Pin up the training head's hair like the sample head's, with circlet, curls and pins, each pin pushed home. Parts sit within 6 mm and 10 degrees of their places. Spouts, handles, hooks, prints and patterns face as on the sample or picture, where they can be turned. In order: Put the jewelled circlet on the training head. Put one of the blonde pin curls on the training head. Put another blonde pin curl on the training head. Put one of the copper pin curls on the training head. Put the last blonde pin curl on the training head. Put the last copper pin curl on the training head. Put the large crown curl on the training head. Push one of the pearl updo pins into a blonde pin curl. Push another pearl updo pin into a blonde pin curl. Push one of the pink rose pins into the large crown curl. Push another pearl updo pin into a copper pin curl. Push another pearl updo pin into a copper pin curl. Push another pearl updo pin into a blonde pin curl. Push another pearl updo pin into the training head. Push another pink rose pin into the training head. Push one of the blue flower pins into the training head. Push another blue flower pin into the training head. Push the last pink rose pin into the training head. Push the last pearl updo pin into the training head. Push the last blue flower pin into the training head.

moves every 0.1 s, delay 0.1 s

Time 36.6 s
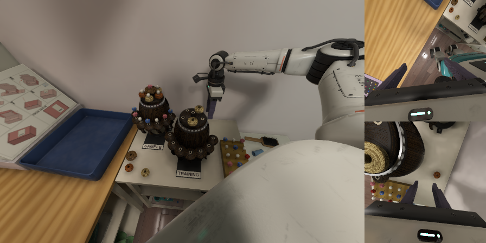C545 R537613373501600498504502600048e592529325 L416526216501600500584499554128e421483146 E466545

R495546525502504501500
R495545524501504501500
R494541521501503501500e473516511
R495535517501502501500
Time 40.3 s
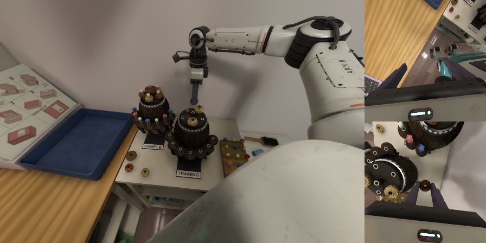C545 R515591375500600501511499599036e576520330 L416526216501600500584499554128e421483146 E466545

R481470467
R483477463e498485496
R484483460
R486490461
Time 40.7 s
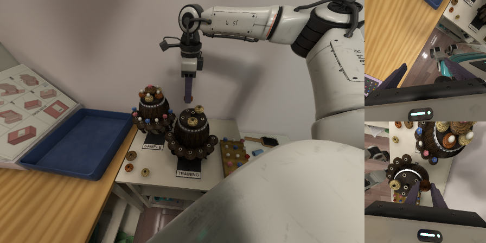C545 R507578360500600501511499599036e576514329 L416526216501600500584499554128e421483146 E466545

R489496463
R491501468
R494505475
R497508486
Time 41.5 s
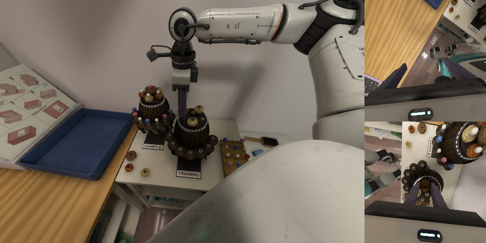C545 R501580342500600500511500599036e575512328 L416526216501600500584499554128e421483146 E466545

R500500500
R500501500
R500507500
R501514501
R501515501
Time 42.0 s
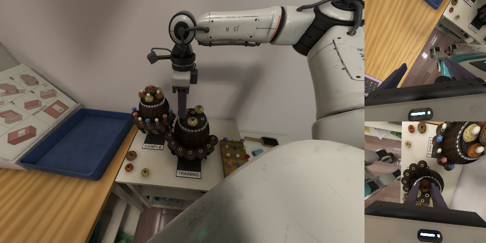C545 R501582342500600500511500599036e575513329 L416526216501600500584499554128e421483146 E466545

R500511500500500500510
R500506500500500500506
hold
hold
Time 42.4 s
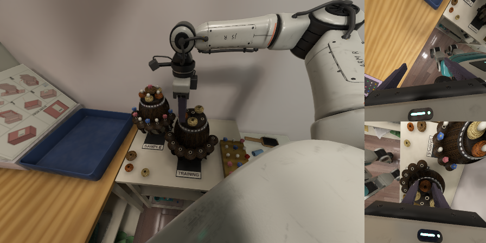C545 R502586342500600500511500599046e576514329 L416526216501600500584499554128e421483146 E466545

R500499500
R500494500e500494498
R500488500
R500485500
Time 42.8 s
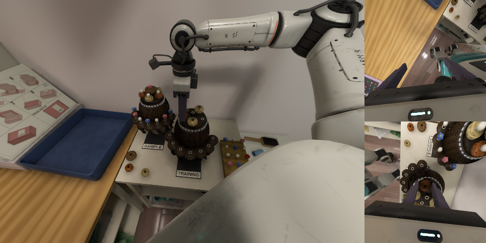C545 R502585343500600500511500599042e576514329 L416526216501600500584499554128e421483146 E466545

R498484499
R489486498500503500500
R479490495500506500506
R471498492501508500500
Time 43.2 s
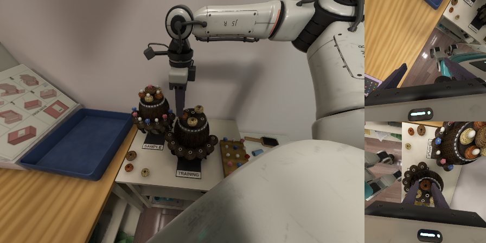C545 R498578342500600500514500599042e574511328 L416526216501600500584499554128e421483146 E466545

R467506489501510500500
R466516487500512500500
R467525484500513501500e468500503
R470533482500515501500e469503502
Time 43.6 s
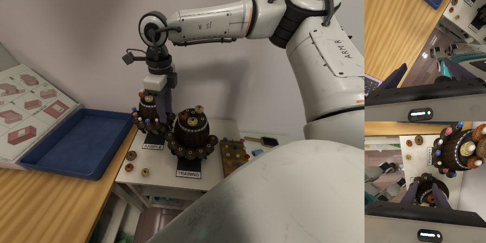C545 R484583337500600501530499595048e560509330 L416526216501600500584499554128e421483146 E466545

R472538481500516501500
R474540482500516501500
R476542481500516501500
R478543481500516501500
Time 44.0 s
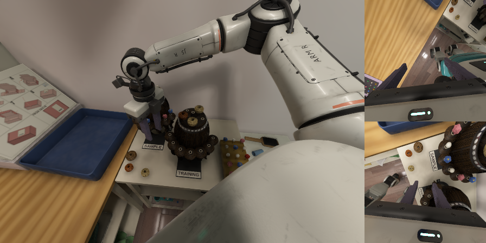C545 R471600329500600501553499585048e546512332 L416525216501600500584499554128e422483146 E466545

R480544482500516500500
R481544482500516500500
R483545483500515501500e471520496
R484544484500513501500e474521495
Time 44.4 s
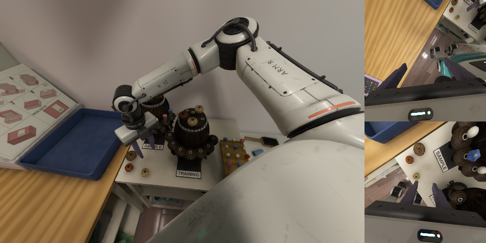C545 R462620320501600501572499569048e531520331 L416525216501600500584499554128e422483146 E466545

R485542485500511501500e475524494
R488538487500509501500e480522494
R491532490500507501500e483520494
R496523495
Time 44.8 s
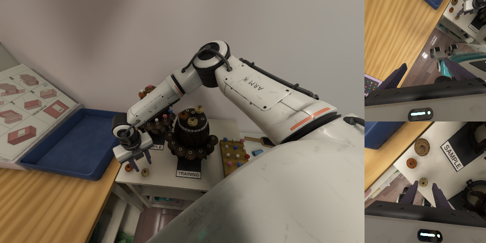C545 R456638314500600500582500557048e520530329 L416526216501600500584499554128e422483146 E466545

R498514499
R500506500500500500500
hold
R500500500
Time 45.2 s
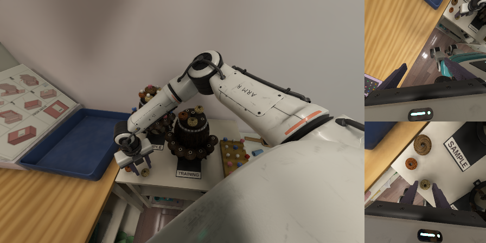C545 R456644313500600500583500555048e517535328 L416526216501600500584499554128e421483146 E466545

hold
R500501500
R501508500
R501515500
R501514500
R500510500
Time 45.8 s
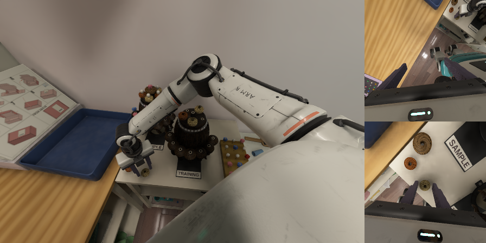C545 R456647313500600500583500556048e516538327 L416526216501600500584499554128e421483146 E466545

R500505500
hold
R500500500
R500500500500500500481
hold
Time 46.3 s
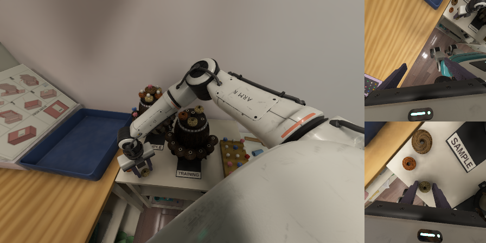C545 R456650313500600500583500555048e516539327 L416526216501600500584499554128e421483146 E466545

hold
hold
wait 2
R500499500
R500493500
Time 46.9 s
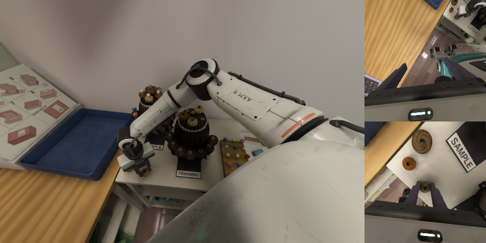C545 R456650313500600500583500556035e516539327 L416526216501600500584499554128e421483146 E466545

R500485501
R503476507
R507469513500501500500
R510463519
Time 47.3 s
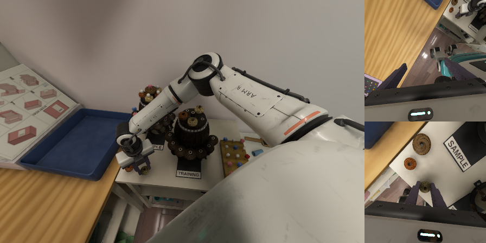C545 R456644315500600501583500555035e518535328 L416526216501600500584499554128e421483146 E466545

R513459523
R514458525
R515458526500501500500e526475504
R516458526
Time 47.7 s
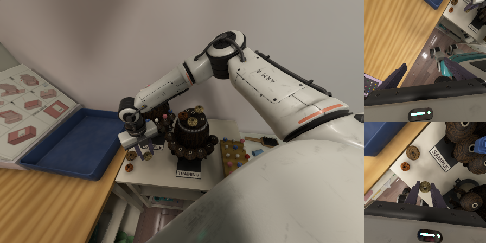C545 R462626324499600501584500555035e529525332 L416526216501600500584499554128e421483146 E466545

R517459527500501500500
R519461528
R521461528500502499500
R523462527
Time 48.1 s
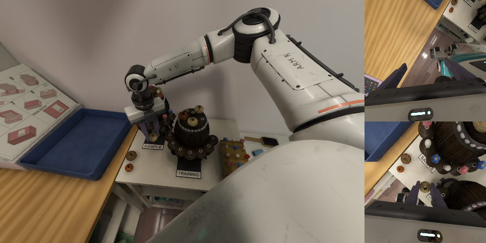C545 R470607336499600501584501554035e542516332 L416526216501600500584499554128e421483146 E466545

R524463526
R527465526500501500500
R529466525
R532469521500501499500
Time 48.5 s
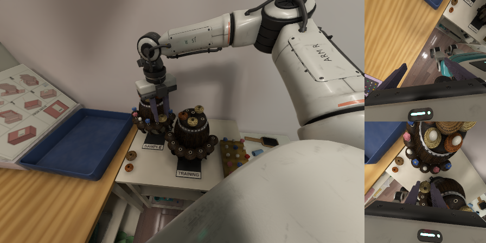C545 R481590348499600501586501552035e554511332 L416526216501600500584499554128e421483146 E466545

R533473517500502499500e526491494
R533480512e527493493
R533487506
R529495500
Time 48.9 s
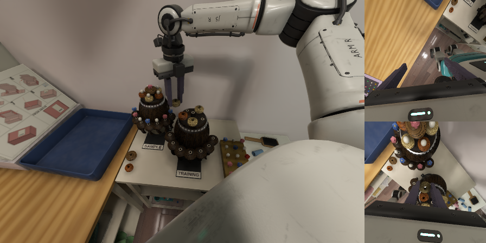C545 R496578356499600500587501550035e567508329 L416526217501600500584499554128e421483146 E466545

R523501497500501499500
R513507497
R504510499
R500508500
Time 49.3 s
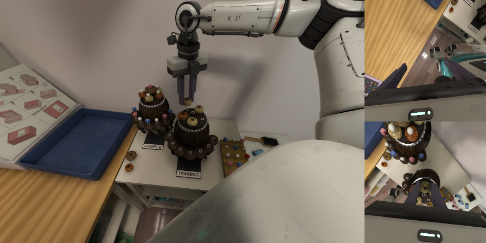C545 R506578355500600501587500549035e576509327 L416525216501600500584499554128e421483146 E466545

hold
hold
hold
R500507500
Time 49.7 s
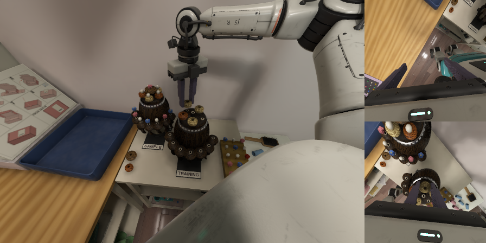C545 R506580355500600501587500549035e576510327 L416526216501600500584499554128e421483146 E466545

R501515500
R501515500
R500511500500500500510
R500506500500500500507
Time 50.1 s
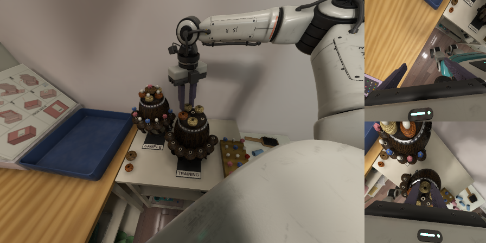C545 R506585355500600500587500549035e576512328 L416525216501600500584499554128e421483146 E466545

hold
hold
R500499500
R500494500
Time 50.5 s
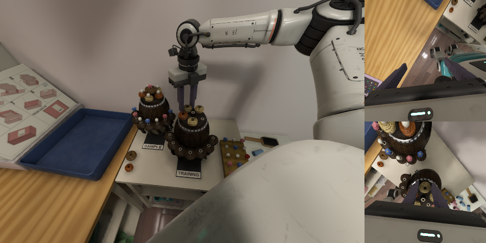C545 R506586355500600500587500549042e576512328 L416526216501600500584499554128e421483146 E466545

R500489500
R500485500
R498484499
R487485495
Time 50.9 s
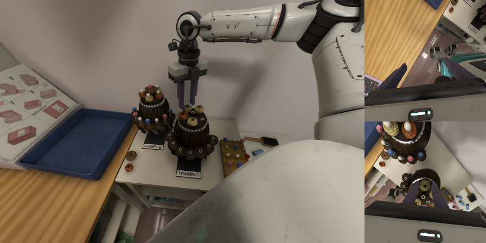C545 R506581355500600501587500549042e576511328 L416526216501600500584499554128e421483146 E466545

R474489490500499500506e476488502
R464496485e468488503
R458502482500499499500e463492503
R457510480500498500500e459497504
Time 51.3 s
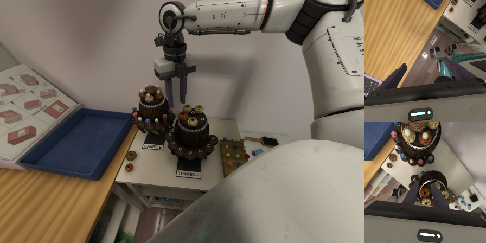C545 R494578350500600501586499550042e568507328 L416526217501600500584499554128e421483146 E466545

R457516480e461501503
R459522479500499501500e462504502
R460527479500498501500
R463530479
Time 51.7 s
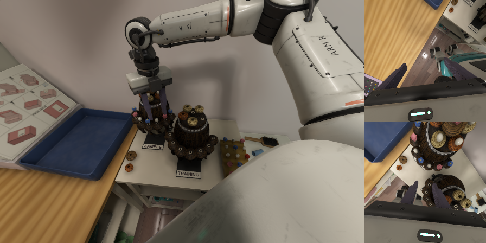C545 R474586341501600500585499552048e550506330 L416525216501600500584499554128e421483146 E466545

R465532480500499501500
R467535480
R469537481500499501500
R471539482
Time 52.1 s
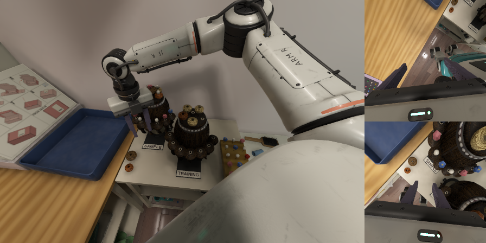C545 R459601332501600500584499554048e533513330 L416526216501600500584499554128e421483146 E466545

R472540482
R474541483500499500500
R475542484
R476543485
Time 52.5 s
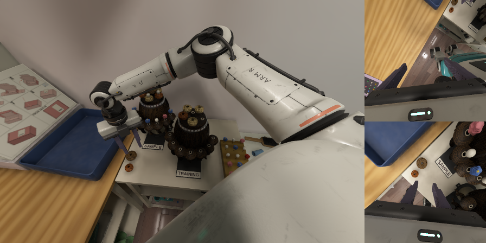C545 R446619324501600500584499555048e518523327 L416526216501600500584499554128e422483146 E466545

R478543485
R482540487
R486535490
R492525495
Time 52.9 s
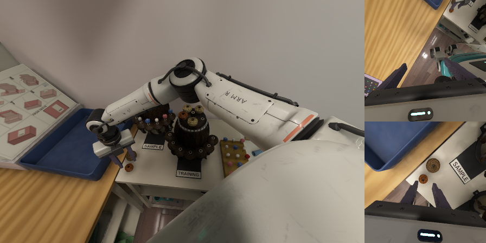C545 R437638318501600500584499555048e506537321 L416526216501600500584499554128e422483146 E466545

R498515499
R500507501
R500502500
hold
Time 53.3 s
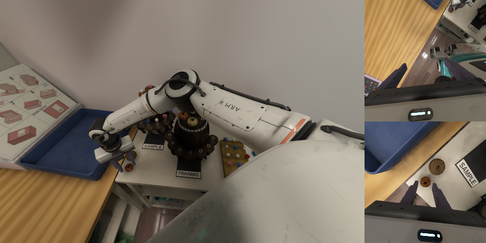C545 R436644317501600500584500555048e503542318 L416526216501600500584499554128e421483146 E466545

hold
R501507500
R501515499e498507497
R501515499e496506496
R500509500
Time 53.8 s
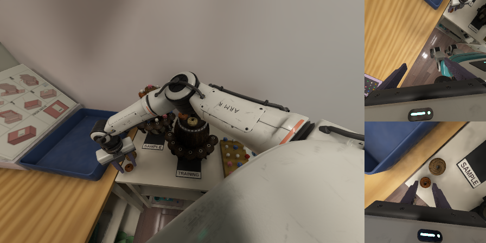C545 R436647317501600500583500555048e502544318 L416526216501600500584499554128e421483146 E466545

R500505500
hold
hold
R500500501500500501482
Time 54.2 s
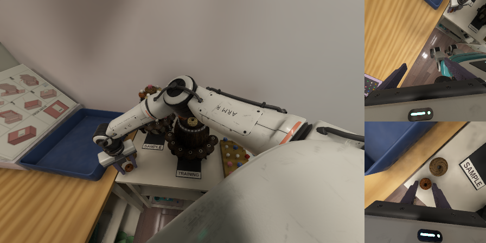C545 R436650317501600500583500555048e502546317 L416526216501600500584499554128e421483146 E466545

hold
hold
hold
hold
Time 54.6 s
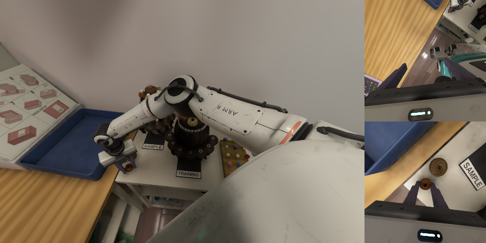C545 R436650317500600500583500555036e502546317 L416526216501600500584499554128e421483146 E466545

hold
R500498500500500500493
R500493500500500500504
R501486500
R509475501500498499500
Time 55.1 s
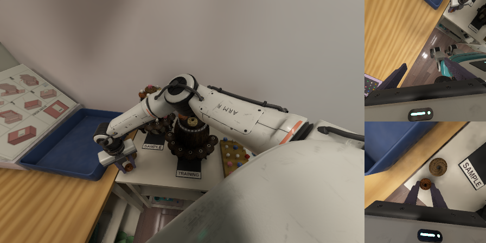C545 R436648317500600500583500555036e503545318 L416526216501600500584499554128e421483146 E466545

R518466503500497499500
R525460505500496500500
R528458505500495500500
R529457505500494499500
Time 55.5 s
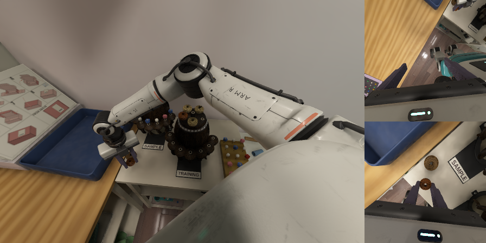C545 R443634318499600501581500559036e510532324 L416526216501600500584499554128e421483146 E466545

R531458505500493499500
R532459505500493499500
R532459506500493499500
R532460507500492499500
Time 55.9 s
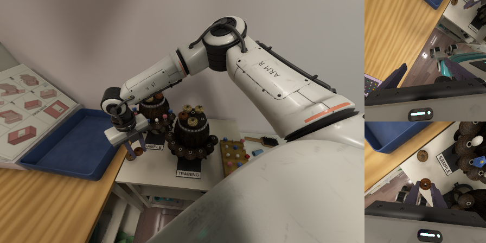C545 R457615320499600502575500566036e526518329 L416526216501600500584499554128e421483146 E466545

R533460507500491499500
R534461507500491498500
R535462508500491498500e538481497
R536464508499491499500
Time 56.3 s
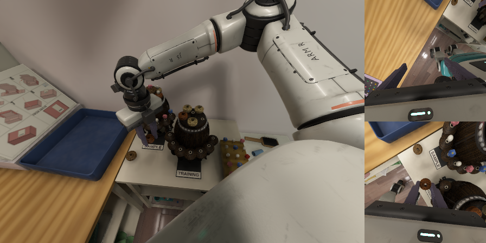C545 R472597323499600502566499575036e544509330 L416526216501600500584499554128e421483146 E466545

R538465509499492499500
R541468511500492499500
R543473513500492499500
R544479515499492499500
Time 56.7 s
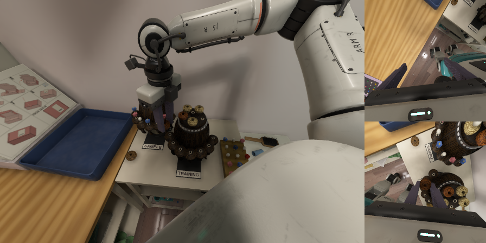C545 R489582327499600502555499583036e564504328 L416526216501600500584499554128e421483146 E466545

R546486517499493499500
R547493519499494499500e543513489
R546499519499495499500
R540505516500496499500
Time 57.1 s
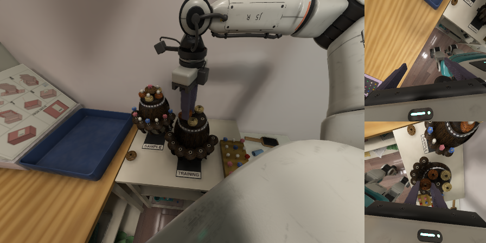C545 R509575334499600501546500589036e584509324 L416526216501600500584499554128e421483146 E466545

R531509513500497499500
R517511508
R505512503
R500507501
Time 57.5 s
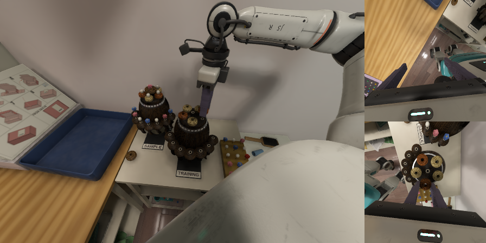C545 R522578339499600500542500591036e595517320 L416525216501600500584499554128e421483146 E466545

hold
hold
R500509500
R501516500
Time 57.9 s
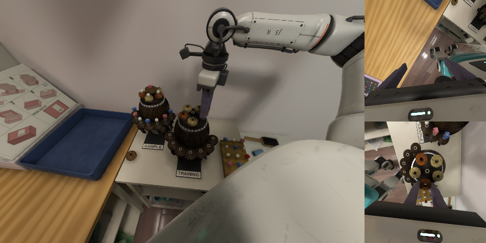C545 R523580340500600500542500591036e595517320 L416525216501600500584499554128e421483146 E466545

R501516500
R500511500500500500510
R500506500500500500506
hold
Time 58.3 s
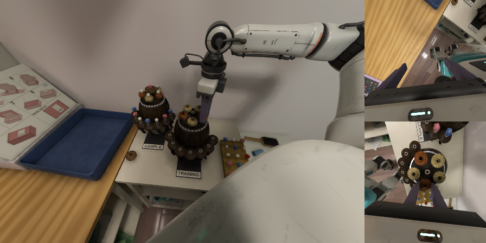C545 R523586339500600500542500591036e596519320 L416525216501600500584499554128e421483146 E466545

hold
hold
hold
R500498500
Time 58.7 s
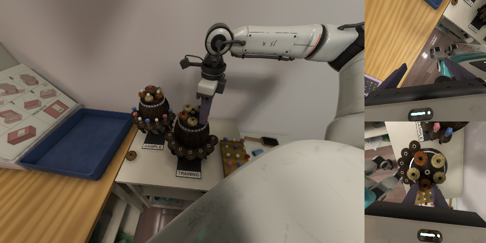C545 R523587339500600500542500591042e596519320 L416525216501600500584499554128e421483146 E466545

R500494500
R500489500
R500485500e499492498
R498483500
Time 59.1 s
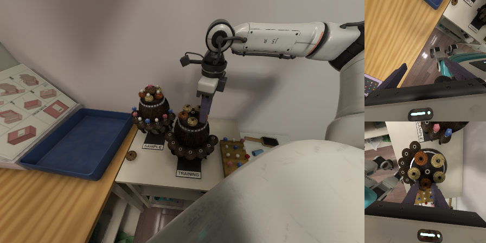C545 R523584339500600500542500591042e596519320 L416525216501600500584499554128e421483146 E466545

R487484499500499500500
R474486499500499499522
R462490498501499499500
R454494497501498500500
